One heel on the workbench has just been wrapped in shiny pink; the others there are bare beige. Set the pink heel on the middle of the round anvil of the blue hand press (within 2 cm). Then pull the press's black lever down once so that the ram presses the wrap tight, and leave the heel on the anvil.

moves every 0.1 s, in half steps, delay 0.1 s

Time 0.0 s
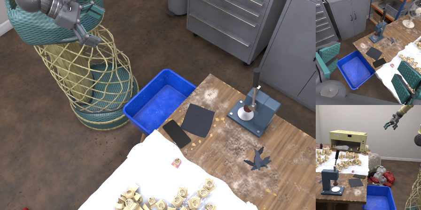C560 R437668425575565507499512401112e408563520

hold
R506512490500496500500e531502474
R518534471497492501500e580510430
R533556450497488501500e623524395
R540570437499484502500e648544372
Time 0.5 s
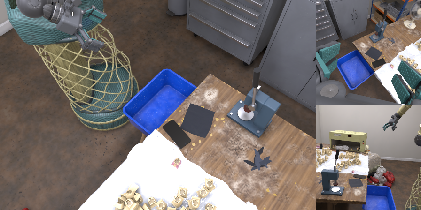C560 R439673421575565509503511401112e416564513

R540576433497482501500e646560367
R537574434496482500500e598550371
R536574436496484500500e549536381
R534572436497484501500e527532387
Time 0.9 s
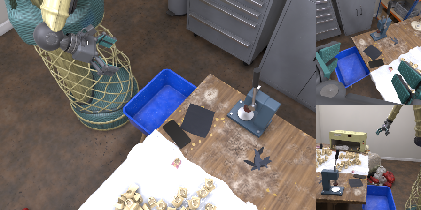C560 R448689407572567518516509402112e443574485

R536572436497484501500e521536393
R540574433496484500500e521540397
R540574433495482502500
R538572436495482502500
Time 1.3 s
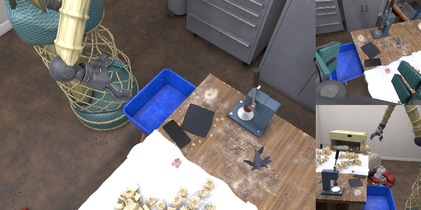C560 R456705392569567526529507405112e449582461

R538572436496484500500
R539572435496484500500e496546408
R539574435495484502500e493548414
R539574435495484502500
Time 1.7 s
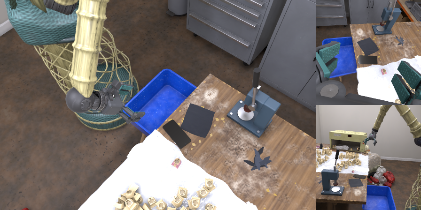C560 R464721378565568534542505409112e452593440

R540572437495484502500
R542574438495484502500
R541576440495484502500
R540578442496484500500
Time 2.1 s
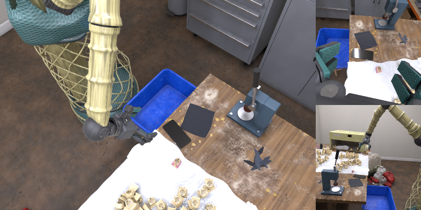C560 R472738364559570540553504415112e454607424

R540578445496482500500
R541580447495482502500
R540580454495484502500
R540580461495486502500
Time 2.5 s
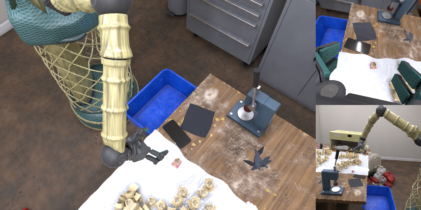C560 R479754353554571546563502423112e456625410

R538576469495486502500
R536570477496486500500
R532564488496488500500
R527558497496488500500
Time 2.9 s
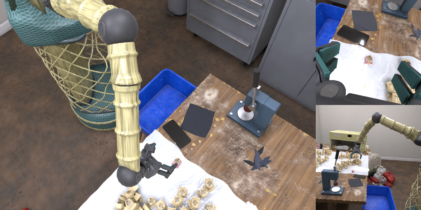C560 R488774344547572551572501431112e459642401

R525552505496490500500
R520546514496492500500
R516538520496494500500
R515530522e494560474
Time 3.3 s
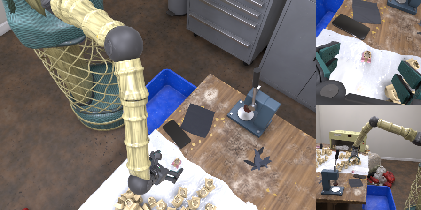C560 R493787343543573553577500437112e461651400

R509518521497498501500e491560472
R504504518e487558470
hold
hold
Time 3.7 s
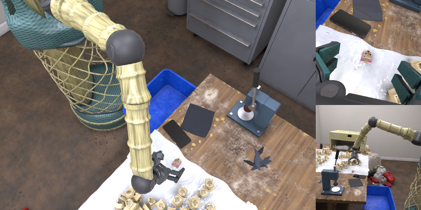C560 R494791344542574553578500438112e462651401

hold
hold
hold
R505508507
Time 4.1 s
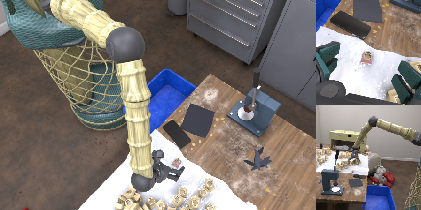C560 R494790345542574552578500437112e462650401

R508510511
hold
hold
hold
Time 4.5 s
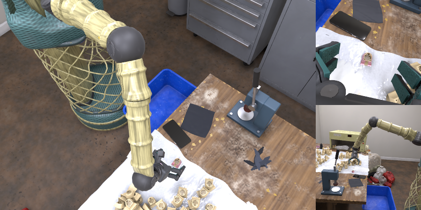C560 R495790346542574552578500438112e463651401

R508514507500500500460
R512524511500498500460
R515528513500496500460
R515528513500496500461
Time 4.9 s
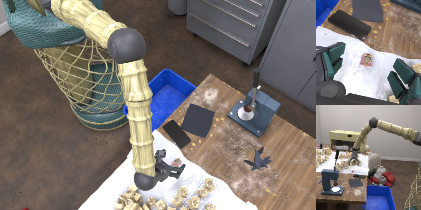C560 R496793348542574553579500438086e463654400

R514528512
R512526511500498500500
R511526513500496500500
R512526516
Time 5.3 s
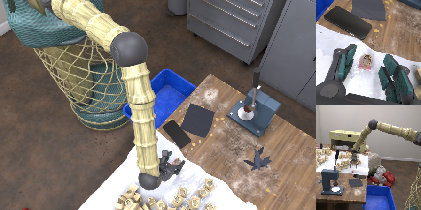C560 R499799350540574554580500440060e464659400

R510528515500498500500
R510526515
R508524514
R508518511
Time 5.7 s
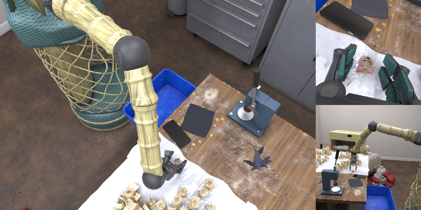C560 R501804352539574554581500441060e466664399

R502512508
hold
hold
hold
hold
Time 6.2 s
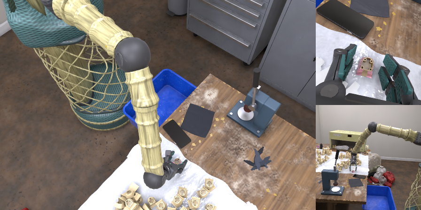C560 R502806353540574554581500441060e466666399

hold
R499498502
R497496501
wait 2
R500502504500500500462
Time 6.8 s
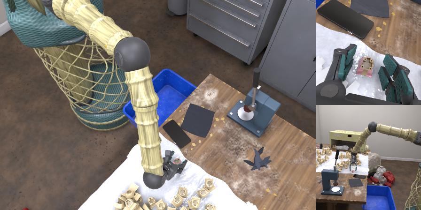C560 R501806353540574554581500441060e466665399

hold
hold
hold
hold
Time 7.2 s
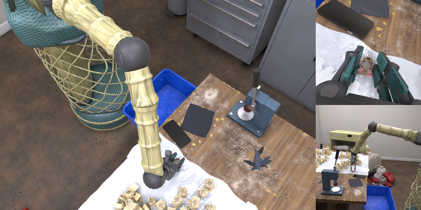C560 R501806353540574554581500441031e466665399

R502480505
R506448510
R512420520501508498500
R518402533501522498500
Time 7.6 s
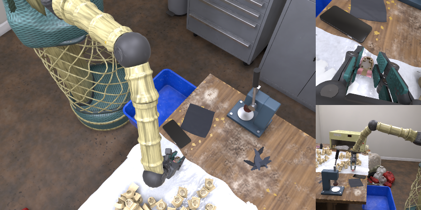C560 R502799353540574554580500440031e466661401

R525402549501532498500
R535412568501534498500e494432527
R541432583506534494500e487450515
R544454589509534489500e479472497
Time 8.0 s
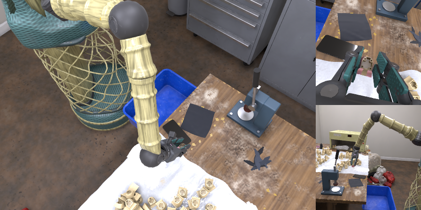C560 R508780363553573543564499423031e466637411

R546476590512532484500
R547492588513532482500
R548506582511532481500
R552516575509532480500
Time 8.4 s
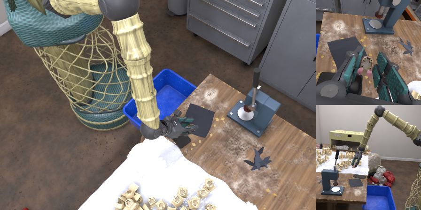C560 R518774384570563533543499410031e461626414

R557522566509532480500
R561530559508532482500e524538495
R563534556506532481500e575544542
R565530560503530479500e614552587
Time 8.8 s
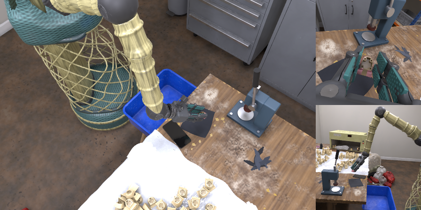C560 R530777400584551518520500402031e461630410

R567528565500530479500e625560612
R569528569497532480500e619574620
R568530566497532480500e607584620
R567534556497530480500e593590616
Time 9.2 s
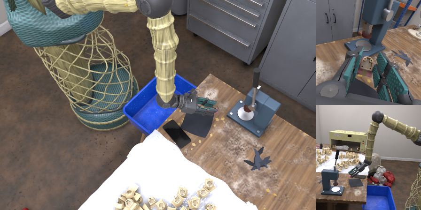C560 R545784411592538498497500400031e485640433

R561536543498524483500e573586603
R551536528498518487500e553572585
R536530509499510493500e535552564
R518520496
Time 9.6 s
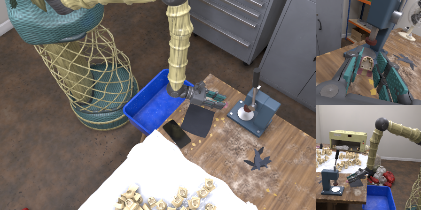C560 R556790421594529483482499402031e501656456

hold
hold
hold
hold
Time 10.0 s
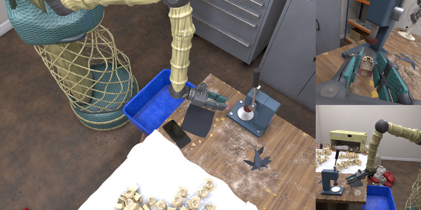C560 R558792421594528481481500402031e503659460

hold
R499500497
R499498497
hold
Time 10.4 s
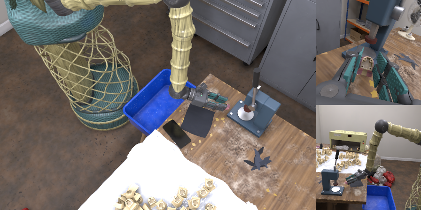C560 R558793420594528481481500402031e503659460

R501500498
hold
hold
R522506498499500497506e515522538
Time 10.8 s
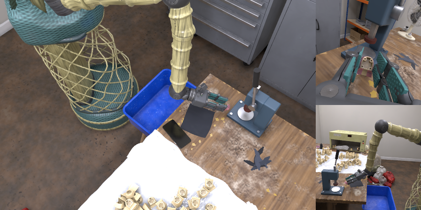C560 R558793420594528481481500402031e503660459

R545514493e529548576
R560522495499502497500e531560588
R561520493498502495500e526566581
R554516494496502486500e520578566
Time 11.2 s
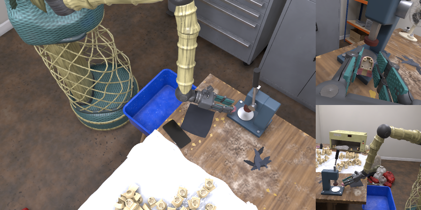C560 R568796418595526481481500402032e508668471

R549514495496502479500e514582549
R541514496496502479500e507572520
R534512496496500479500
R525508496497500485500
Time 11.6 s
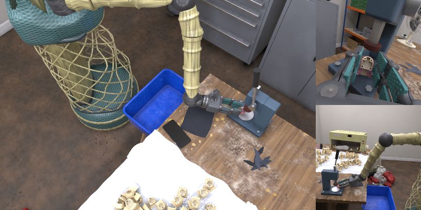C560 R578799416597513480480500402032e511683481

R518512496498500492500
R512508500
R503508502
hold
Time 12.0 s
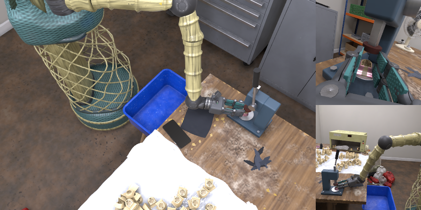C560 R580800415598506480480500402031e511689480

hold
R503508502499500502529
hold
hold
hold
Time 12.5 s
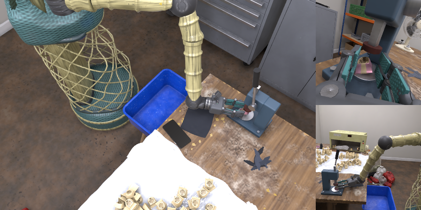C560 R581800415598506479479500402042e511690480

R484494505
R456486509
R435472514504504505500
R427454519510510515500e501422547
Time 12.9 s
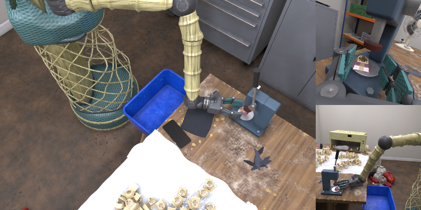C560 R577800416598507479479499402060e511688481

R442428518513516521500e497392567
R467406514514520524500
R488396509514522524500
R500394504515522527500e461342537
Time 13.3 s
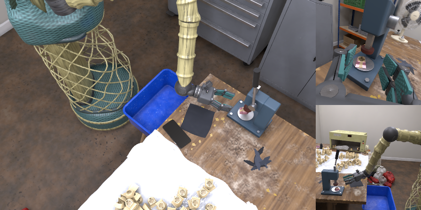C560 R565789420594520473471504404060e510667492

R504394505515522527500e449342529
R505392507515522527500e440348528
R505392507517522528500e433358529
R507392504517522528500e428370522
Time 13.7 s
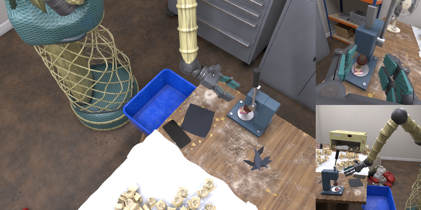C560 R565764421582543461454507412060e500634499

R510394499515522527500e427384512
R517396491516522525500
R527402481516522525500
R536412469516520525500
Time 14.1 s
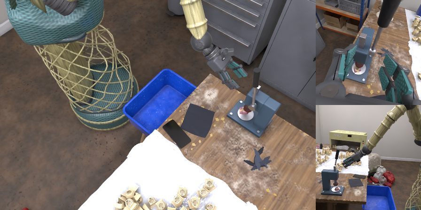C560 R567745421567559456441507420060e485609502

R539430463514518524500
R540448458512516520500
R538464462508512514500
R533476466505506507500
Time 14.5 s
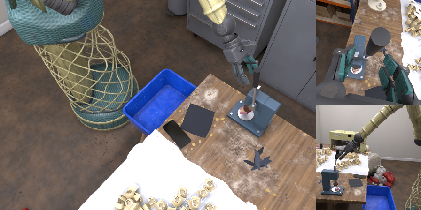C560 R575726413547576455428503430060e479601494

R523486476503502504500
R510494487
hold
hold
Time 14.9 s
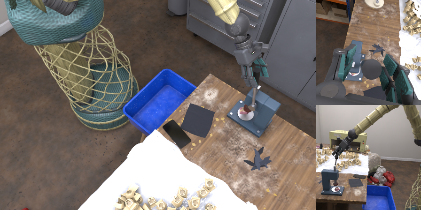C560 R581723408543579456426502433060e479602488

hold
R499498502
hold
R500496504
hold
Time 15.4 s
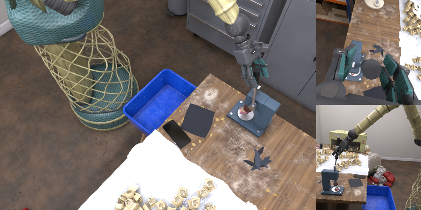C560 R581723408543579456426502433060e479602488

hold
hold
hold
R499500502500500500460
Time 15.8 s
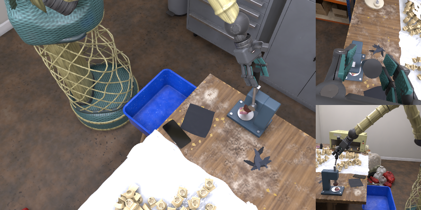C560 R581723408543579456426502433060e479602488

R499498502500500500460
R499498502500500500460
R500498500500500500460
R502500501500500500490
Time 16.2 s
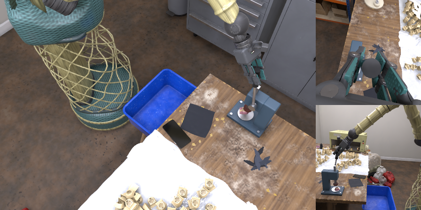C560 R580723408543579456426502433025e479602488

R501500503500500500490
R496502507497500496490
R482506520489500487500
R467512534482500479500
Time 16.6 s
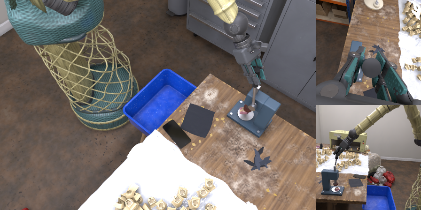C560 R580723408543578455426502433025e479602490

R459520544477500476500
R458524545475500475500e527560644
R458530545476500473500
R460534542476500473500
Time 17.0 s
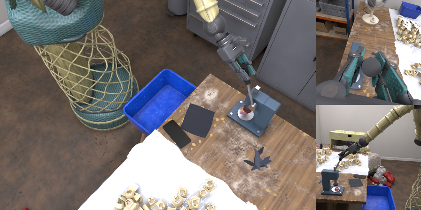C560 R570727416558558442427506432025e483609516

R463538541476500473500e530606618
R466542540475498472500e526598584
R469546538475498472500e525584549
R471548534476498473500e527574517
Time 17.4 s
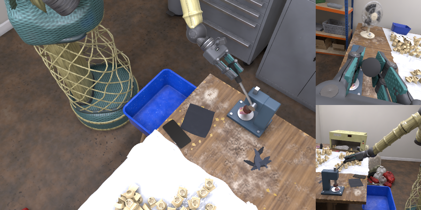C560 R561735424567532433428509431025e489630541

R476552530476498473500e532568495
R479556529476498473500e538566473
R481560526476498473500e543566453
R485562523476498473500e545574440
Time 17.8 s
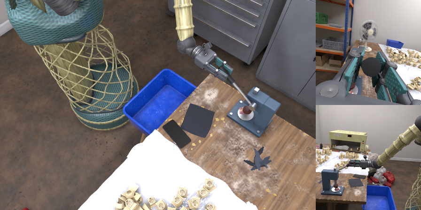C560 R555745429571504430430510430025e495646543

R488564521475496472500e547580428
R493566517475498472500e544592430
R497568514476498473500e533614457
R500562512479496477500e523614476
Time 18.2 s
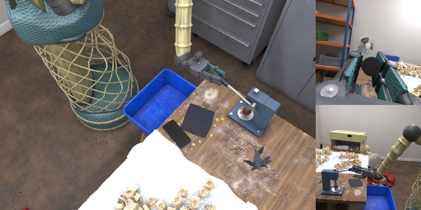C560 R551758433568475432432512428025e505663530

R505548507485496482500e512592486
R506532506490496490500
R507526504496496495500
R507526504500496500500
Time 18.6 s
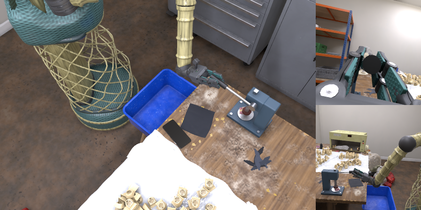C560 R550764434564457436433512426025e508682526

hold
R507524504504496505500
hold
hold
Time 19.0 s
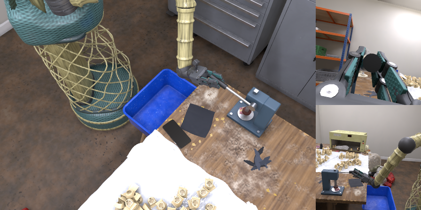C560 R550765434562455436434512426025e508685526

R511504501512496516500
R512484500520496525500
R515462497527496529500
R520444493527498529500
